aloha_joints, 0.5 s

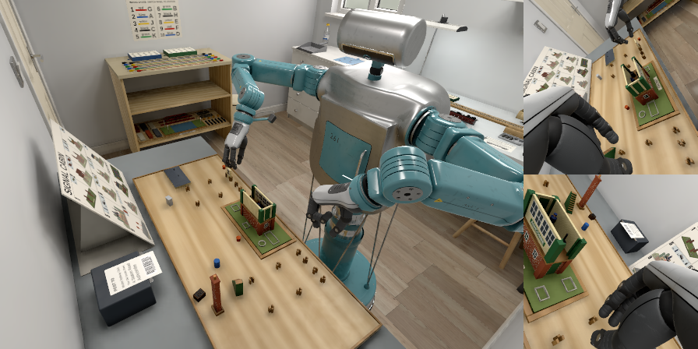R joints 101 60 -95 131 60 -62 54, 457 -173 131, 1 1 -100, 90 43 1, 16, tips 15 31 124, 21 62 125, 4 62 125. L joints 105 65 -81 100 116 -73 -34, 481 264 232, 0 0 -100, -35 94 0, 12, tips 15 -27 125, 15 -66 126, 7 -43 74. Torso joints 284. Base. Camera 844 542 680, -46 -66 -59, -84 54 4
[1.834, 1.133, -1.413, 1.743, 2.024, -1.277, -0.599, 0.13, 0.015, -0.027, 0.125, 0.015, -0.066, 0.126, 0.007, -0.043, 0.074, 1.765, 1.040, -1.659, 2.279, 1.043, -1.081, 0.939, 0.16, 0.015, 0.031, 0.124, 0.021, 0.062, 0.125, 0.004, 0.062, 0.125, 0.284, 0.000, 0.000, 0.000]

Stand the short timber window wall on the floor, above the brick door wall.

[1.836, 1.133, -1.413, 1.744, 2.024, -1.278, -0.597, 0.13, 0.015, -0.027, 0.125, 0.015, -0.066, 0.126, 0.006, -0.044, 0.074, 1.759, 1.135, -1.693, 2.352, 0.909, -1.243, 1.246, 0.16, 0.015, 0.031, 0.124, 0.021, 0.062, 0.125, 0.004, 0.062, 0.125, 0.284, 0.000, 0.000, 0.000]
